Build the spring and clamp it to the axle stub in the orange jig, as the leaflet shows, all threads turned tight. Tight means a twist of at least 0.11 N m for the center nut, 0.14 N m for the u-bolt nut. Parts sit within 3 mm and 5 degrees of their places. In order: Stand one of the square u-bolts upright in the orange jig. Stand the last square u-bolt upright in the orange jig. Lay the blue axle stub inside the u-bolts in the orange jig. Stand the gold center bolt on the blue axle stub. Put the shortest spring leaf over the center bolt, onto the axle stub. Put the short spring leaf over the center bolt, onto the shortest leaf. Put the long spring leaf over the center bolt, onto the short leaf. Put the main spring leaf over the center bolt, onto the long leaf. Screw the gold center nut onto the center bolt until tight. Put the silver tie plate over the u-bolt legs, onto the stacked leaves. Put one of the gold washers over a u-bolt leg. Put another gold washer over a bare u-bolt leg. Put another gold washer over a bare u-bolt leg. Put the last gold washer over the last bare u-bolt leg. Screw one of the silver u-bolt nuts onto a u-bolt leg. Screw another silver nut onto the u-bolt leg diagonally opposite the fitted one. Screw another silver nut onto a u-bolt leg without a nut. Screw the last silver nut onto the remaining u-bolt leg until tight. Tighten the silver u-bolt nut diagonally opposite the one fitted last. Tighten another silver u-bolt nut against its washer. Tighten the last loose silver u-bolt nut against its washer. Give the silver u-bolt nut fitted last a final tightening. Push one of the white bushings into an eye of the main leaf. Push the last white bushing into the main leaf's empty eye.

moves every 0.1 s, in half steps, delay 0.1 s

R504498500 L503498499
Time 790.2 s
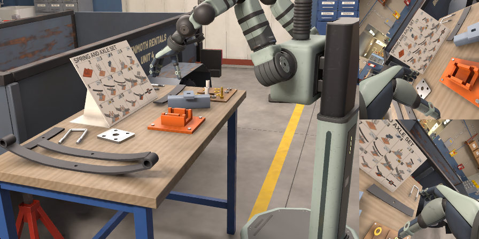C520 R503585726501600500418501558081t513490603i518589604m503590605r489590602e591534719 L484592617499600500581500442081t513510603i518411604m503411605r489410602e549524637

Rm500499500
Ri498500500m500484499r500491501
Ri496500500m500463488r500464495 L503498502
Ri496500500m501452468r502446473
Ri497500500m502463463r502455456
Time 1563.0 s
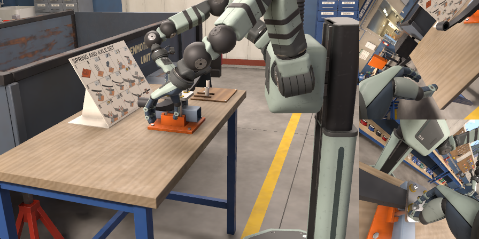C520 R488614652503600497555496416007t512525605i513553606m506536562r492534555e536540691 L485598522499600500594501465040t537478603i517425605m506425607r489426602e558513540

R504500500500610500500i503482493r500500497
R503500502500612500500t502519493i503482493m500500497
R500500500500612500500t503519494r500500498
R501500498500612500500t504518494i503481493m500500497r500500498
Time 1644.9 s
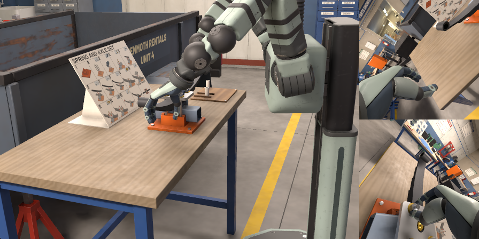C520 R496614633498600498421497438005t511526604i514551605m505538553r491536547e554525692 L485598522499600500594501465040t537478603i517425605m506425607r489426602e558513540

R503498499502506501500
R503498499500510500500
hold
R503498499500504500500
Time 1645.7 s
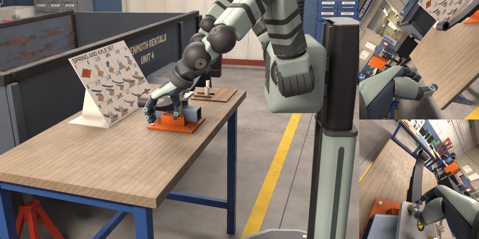C520 R496614633498600499418497443005t512526604i514551605m505538553r491536547e554524690 L485598522499600500594501465040t537478603i517425605m506425607r489426602e558513540

R507496497500498500500t499500500i500501500
R505494496500494500500t499499500
R504492498500482500500t500499500
R503492499500444500500i500500499
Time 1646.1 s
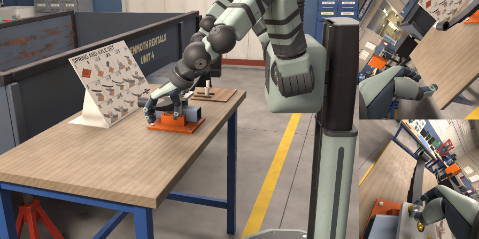C520 R496613632498600499420498440009t511524604i513554605m505538553r491536547e555524690 L485598522499600500594501465040t537478603i517425605m506425607r489426602e558513540

R501492503500406500500t501498500i500502500
R498494506498386499500t501494500i500506500m500499502r500499502
R500498504497380501500t502494500m500499506r500499504
R502500501499380502500t501497500m500498506r500498505
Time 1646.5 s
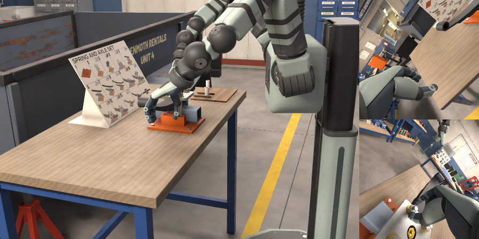C520 R496612632500600497476497403014t511521604i513557605m505537554r491535548e551530697 L485598523499600500594501465040t537478603i517425605m506425607r489426602e558513540

R503500499502380501500m500500506r500499505
R503500499502380501500i499500500m500500504r500499504
R504502500500380500500r500500503
R503504502501380498500
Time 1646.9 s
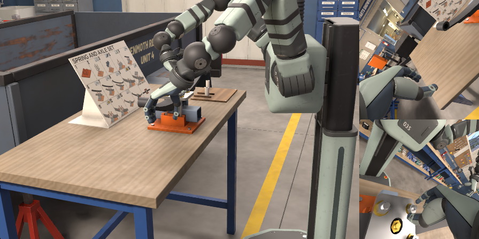C520 R496612632502600497559496420016t512519604i513559605m505536561r491534554e538535685 L485598522499600500594501465040t537478603i517425605m506425607r489426602e558513540

R503506502501388498500
R504504500501424498500
R504502500500464500500
R504500505500488500500m500500501
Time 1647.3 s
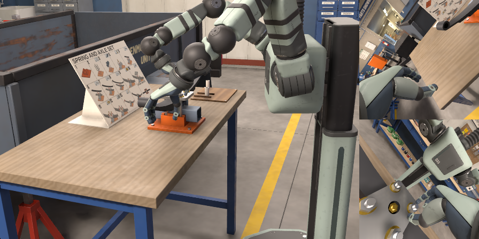C520 R496614632505600499596495472016t512519604i513559605m505536561r491534555e530539666 L485598522499600500594501465040t537478603i517425605m506425607r489426602e558513540

hold
hold
hold
hold
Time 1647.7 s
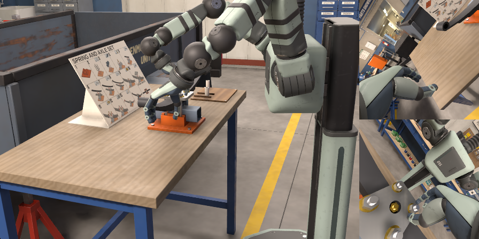C520 R496614632505600499597495477016t512519604i513559605m505536562r491534555e529539665 L485598522499600500594501465040t537478603i517425605m506425607r489426602e558513540

R503498499
R502498501500502500500t500501500i500499500
R502500501500510500500t500505500i500495500
R502502501499516502500
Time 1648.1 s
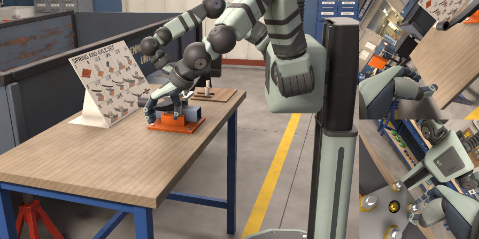C520 R496614632505600499597495476016t512519604i513559605m505536562r491534555e529540665 L485598522499600500594501465040t537478603i517425605m506425607r489426602e558513540

R502500501499512502500i500495500
Rt500504500i500495500
Ri500495500
Rt500499500i501495500
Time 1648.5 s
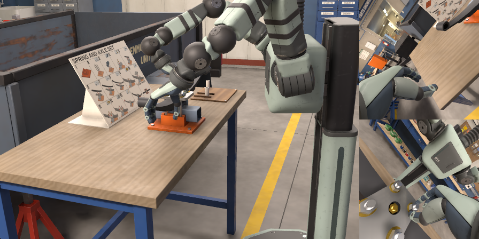C520 R496614632504600499595496469008t513524604i513554606m505536562r491534555e530539667 L485598522499600500594501465040t537478603i517425605m506425607r489426602e558513540

R504500500500502500500t500506498i501493498
Rt502519493i504481492m500500498r500500498
R502500501500506500500t504531486i506472485m500500497
R501498503500514500500t504533484i505471483r500500497
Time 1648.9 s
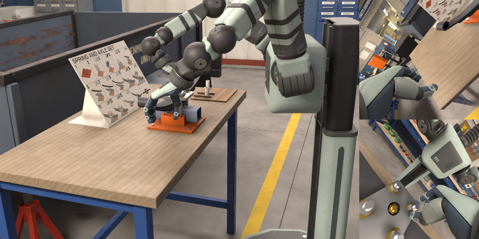C520 R496614631504600499595496468006t513525604i515551605m505536561r491534554e530539667 L485598522499600500594501465040t537478603i517425605m506425607r489426602e558513540

R502498504500532500500t504533484i504470483m500500497
R502498501499546502500m500500497r500500498
R502498501499534502500r500500498
R502498501500514500500t508532484m500500497r500500498
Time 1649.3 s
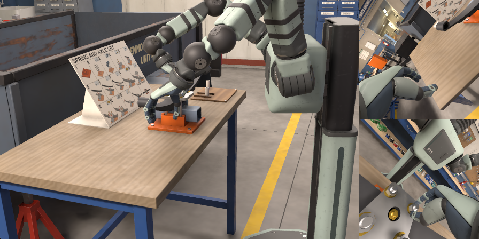C520 R496614632504600498584496446005t509526604i514550605m505536558r491534552e531538672 L485598522499600500594501465040t537478603i517425605m506425607r489426602e558513540

R501498498
Rt511532484m500500497r500501498
R501498498499506502500
R502498501499538502500
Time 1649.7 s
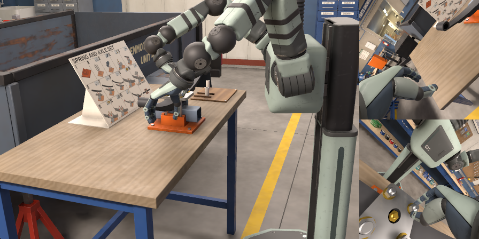C520 R496614632504600498582495443005t509526603i514550605m505536555r491534549e531538674 L485598522499600500594501465040t537478603i517425605m506425607r489426602e558513540

R502498501499566502500m500501499r500501498
R502498501500554500500
Rt513533484i505471483m500501499
hold
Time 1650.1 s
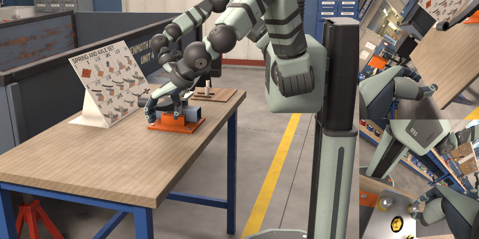C520 R496614632503600497559496419005t506526603i515550605m505537553r491536547e535536682 L485598522499600500594501465040t537478603i517425605m506425607r489426602e558513540

hold
R498498499499506502500t515533484i505472484r500501500
R498498499499510502500e501504513
hold
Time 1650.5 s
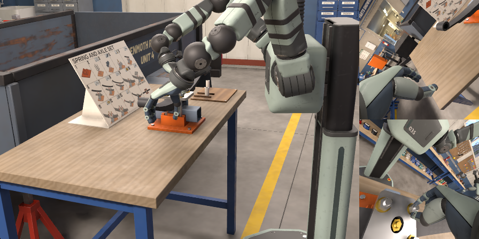C520 R496614632503600497557496418005t508526604i514550605m505537553r491536547e536536682 L485598522499600500594501465040t537478603i517425605m506425607r489426602e558513540

Rt514533483
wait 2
Rt515533483
R500498500500504500500
R498498499500508500500
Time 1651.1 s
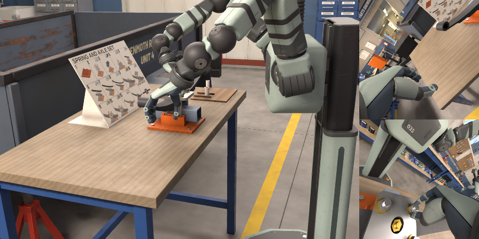C520 R496614632503600497555496417005t509526604i514550605m505537553r491536547e536536684 L485598522499600500594501465040t537478603i517425605m506425607r489426602e558513540

R498498499499508502500t516534483
hold
hold
Rt510534482i506473485
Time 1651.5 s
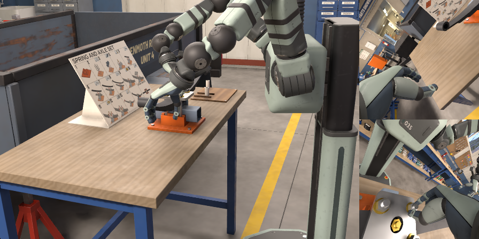C520 R495614631502600497552496415006t514525604i514550605m505537553r491536547e536536684 L485598522499600500594501465040t537478603i517425605m506425607r489426602e558513540

hold
R504498500500502500500
Rt504526489i504479490
R508496503500500500500t501510498i501492498
R509496504500498500500t500499500i500501500
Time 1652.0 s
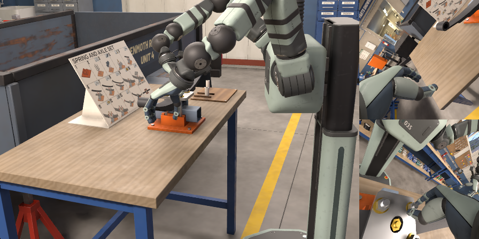C520 R495614631502600497552496414006t518525604i513550605m505537553r491536547e536536684 L485598522499600500594501465040t537478603i517425605m506425607r489426602e558513540

R508494505500494500500
R507494504500484500500t502500499
R503492502500452500500t501500500i500500499
R502492501500416500500t501498500i500502500
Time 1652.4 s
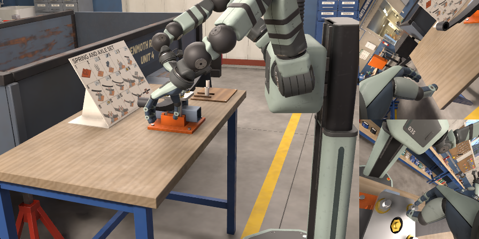C520 R496613632502600497557496418010t518523605i513552605m505537553r491536547e536536684 L485598522499600500594501465040t537478603i517425605m506425607r489426602e558513540

R500496500502398501500t499495500i500507500m500500502r500499502
R501502498502396501500t497496500m500500504r500499504
R503504499502396501500t496498500m500498506r500499504
R503506502501402498500t496500500m500499506r500499505
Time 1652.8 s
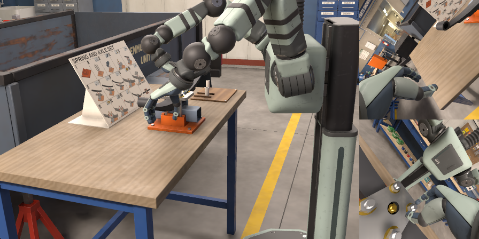C520 R496613632504600499598496481016t516519604i513558605m505537555r491535550e530538666 L485598522499600500594501465040t537478603i517425605m506425607r489426602e558513540

R503504502501434498500m500500505r500499504
R502502501500468500500m500501504r500499504
R501500503m500500502
R502500504500498500500t499500500m500500501
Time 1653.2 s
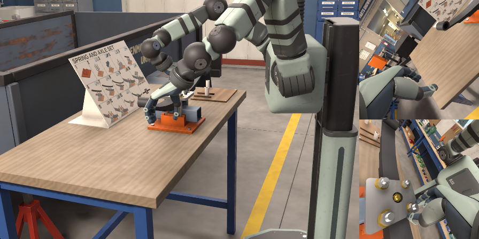C520 R496613632504600501597496522016t513519604i513559605m505537562r491534555e530540652 L485598522499600500594501465040t537478603i517425605m506425607r489426602e558513540

hold
hold
R503500502499534502500t500502500
R502502504499570502500t500505500i500497500
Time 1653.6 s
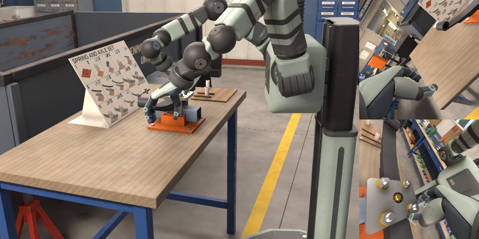C520 R496614632504600501598496520016t513519604i513559605m505536562r491534555e530540652 L485598522499600500594501465040t537478603i517425605m506425607r489426602e558513540

R503502507500584500500
R504502505498580499500t500505500
R503500502500550500500t500504500i500497500
R503498499500518500500t500499500i499497500
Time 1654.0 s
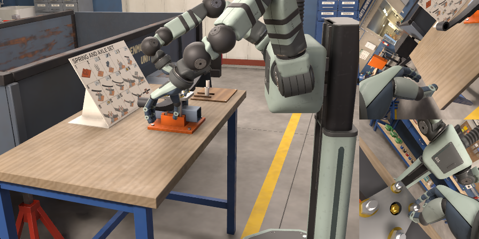C520 R496614632504600498593495464011t512523605i513557605m505536562r491534555e530539667 L485598522499600500594501465040t537478603i517425605m506425607r489426602e558513540

Ri500497501
R503498499
Rt501515496i501490497m500500499r500500499
R502498504500502500500t503528490i504478490m500500497r500500497
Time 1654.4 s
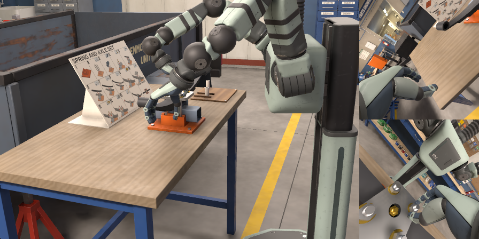C520 R496614632504600499592495462011t512522605i513554606m505536562r491534555e530539669 L485598522499600500594501465040t537478603i517425605m506425607r489426602e558513540

R502500504500506500500t505536483i506470483
R503498502500514500500m500500497
R504498500499532502500t507532484i501472484m500500497r500500498
R503498499499546502500t510532484r500500498
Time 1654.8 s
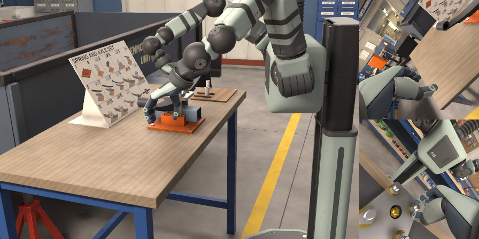C520 R496614633505600499589495454004t508527604i515551604m505536559r491534553e530539670 L485598522499600500594501465040t537478603i517425605m506425607r489426602e558513540

R502498497499534502500i504473485m500500497r500500498
R500498496500514500500t515532484i504474486r500500498
hold
R498498496499502502500t518533483m500500498r500501498
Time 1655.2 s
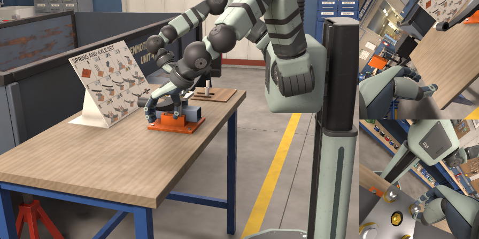C520 R496614633504600498578495438003t503527603i515550604m506536556r491534550e532538676 L485598522499600500594501465040t537478603i517425605m506425607r489426602e558513540

hold
hold
R498498496499506502500t520533483m500501499r500501498
R496498495499510502500
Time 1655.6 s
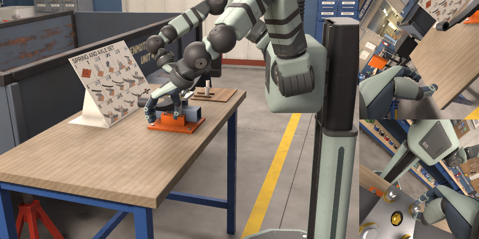C520 R496614633504600498578495438003t503527603i515550604m506537554r491535549e532538676 L485598522499600500594501465040t537478603i517425605m506425607r489426602e558513540

hold
hold
R499498497
R499498497
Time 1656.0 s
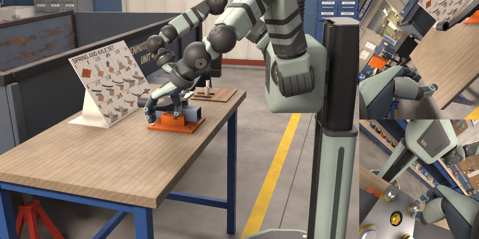C520 R496614632504600497576495435005t508526604i515551604m506537553r491536547e533538677 L485598522499600500594501465040t537478603i517425605m506425607r489426602e558513540

Rt517534481m500500499
R498498496500506500500
R498498496500510500500
R498498496499510502500
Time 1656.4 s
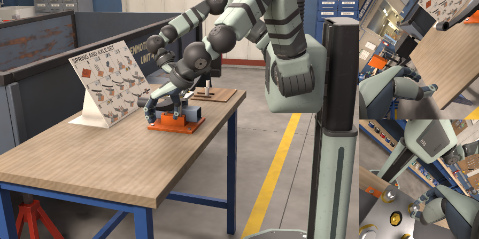C520 R496614632504600498575495434005t509526604i515551604m506537553r491536547e533538677 L485598522499600500594501465040t537478603i517425605m506425607r489426602e558513540

hold
hold
R499498497500514500500
R499498497500526500500
